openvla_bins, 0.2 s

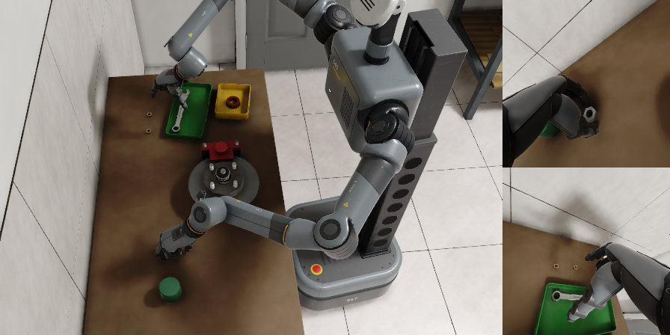R -272 -228 1764, 0 59 81, -87 -40 29, 71, tips 16 -13 122, 29 106 124, 6 44 75, -13 40 67. L -220 245 1568, 0 60 80, 97 -20 15, 44, tips 17 -16 124, 26 -77 125, 6 -77 124, -13 -40 67. Base. Camera 1426, 1 -60 -80

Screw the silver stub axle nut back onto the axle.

123 129 135 128 128 128 176 128 133 130 128 127 129 128 128 128 128 128 128 128 129 129 128 128 128 111 128 125 128 128 129 128 128 129 128 128 128 128 128 128 128
